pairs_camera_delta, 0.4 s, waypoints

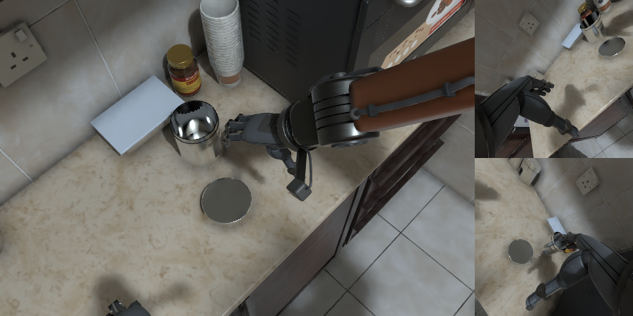R 40 3 718, 8 48 87, -85 -43 31, 81, tips 13 -24 95, 18 103 95, 3 104 96, -11 104 93. L -99 220 564, 8 49 87, 69 61 -40, 81, tips 13 10 103, 18 -89 104, 3 -89 105, -11 -90 102. Camera 825, -8 -49 -87

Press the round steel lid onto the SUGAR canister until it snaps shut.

R: position x=-66 y=+48 z=+96 rotation rx=-0.2 ry=-3.7 rz=-6.4 thumb thumb_x=+0 thumb_y=-1 thumb_z=-1 index index_x=+0 index_y=+0 index_z=-1 middle middle_x=+0 middle_y=+1 middle_z=+0 ring ring_x=+0 ring_y=+0 ring_z=-1 | L: position x=+0 y=+0 z=+0
